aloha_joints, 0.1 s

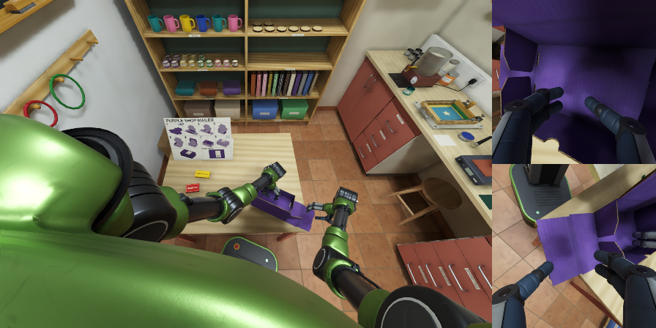R joints 11 9 68 -10 -90 -97, 447 -241 867, -16 54 -82, 19 84 51, 60, tips 0 -39 145, 12 37 146, -12 38 147. L joints -24 19 53 -11 -87 -70, 464 5 848, -20 -39 -90, 0 92 -40, 31, tips 0 25 145, 12 -24 147, -12 -24 147. Torso joints 822. Base. Camera 95 24 1812, 46 19 -86, 38 -93 0
[-0.423, 0.328, 0.919, -0.200, -1.517, -1.216, 0.25, 0.000, 0.025, 0.145, 0.012, -0.024, 0.147, -0.012, -0.024, 0.147, 0.195, 0.159, 1.191, -0.169, -1.570, -1.693, 0.48, 0.000, -0.039, 0.145, 0.012, 0.037, 0.146, -0.012, 0.038, 0.147, 0.822, 0.000, 0.000, 0.000]

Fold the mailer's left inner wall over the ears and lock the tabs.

[-0.429, 0.376, 0.750, -0.190, -1.384, -1.180, 0.25, 0.000, 0.024, 0.145, 0.012, -0.023, 0.147, -0.012, -0.024, 0.147, 0.220, 0.160, 1.172, -0.201, -1.512, -1.709, 0.48, 0.000, -0.039, 0.145, 0.012, 0.038, 0.146, -0.012, 0.039, 0.147, 0.822, 0.000, 0.000, 0.000]
